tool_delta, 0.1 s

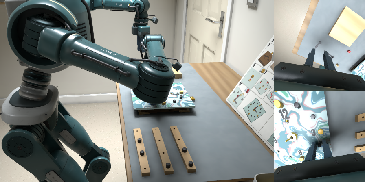R 57 444 903, 1 100 0, 11 0 -99, 21. L 21 377 1338, 0 100 0, 37 0 -93, 28. Base. Camera 498, 0 41 91, 100 0 0

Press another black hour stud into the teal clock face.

R500500497500500500500 L500500500 B500500500
